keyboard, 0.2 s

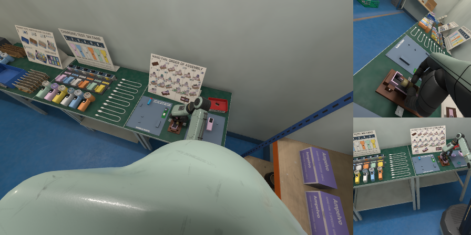R 12 774 425, 0 100 4, -94 -1 33, 4, tips 22 39 129, 24 71 131, 8 54 75, -13 51 67. Base. Head 19 60. Camera 1649, 0 87 50, 100 0 0

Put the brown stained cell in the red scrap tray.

> d39 r6 w21 i4 q2 l1 x4
